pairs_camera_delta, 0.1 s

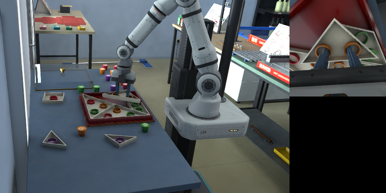R -110 -8 1550, -9 92 39, 98 15 -14, 41. Base. Camera 1478, 9 -91 -40

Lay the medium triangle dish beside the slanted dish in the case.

position x=+13 y=-17 z=+47 rotation rx=-0.2 ry=+9.5 rz=+3.9 grip=-9 | base forward=+0 left=+0 turn_left=+0.0
